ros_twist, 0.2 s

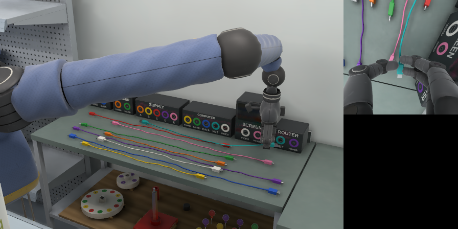R 853 -543 62, 1 1 -100, 90 43 1, 5, tips 0 -17 159, 15 6 162, -15 15 160. Base. Camera -396 -1181 824, 68 60 -42, 65 -76 -2

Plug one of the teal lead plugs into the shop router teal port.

twist: {linear: {x: 0.002, y: -0.012, z: 0.010}, angular: {x: 0.01, y: 0.00, z: 0.70}}
gripper: {position: 0.000}
thumb: {thumb_x: 0.000, thumb_y: 0.000, thumb_z: 0.000}
index: {index_x: 0.000, index_y: 0.000, index_z: 0.000}
middle: {middle_x: 0.000, middle_y: 0.000, middle_z: 0.000}
cmd_vel: {linear: {x: 0.000, y: 0.000}, angular: {z: 0.00}}
